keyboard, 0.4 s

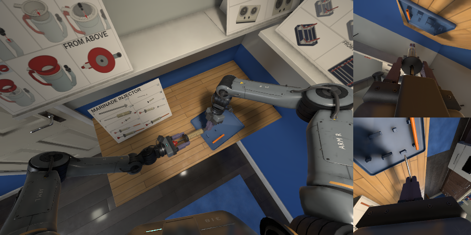R 188 715 211, -16 88 -46, 47 -34 -81, 3. L 45 688 140, 88 17 44, -47 24 85, 52. Base. Head -9 69. Camera 873, 0 93 36, 100 0 0

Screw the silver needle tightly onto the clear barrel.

R> d1 k2 l1 x3 L> a2 r1 s1 i32 e6 j16 x9
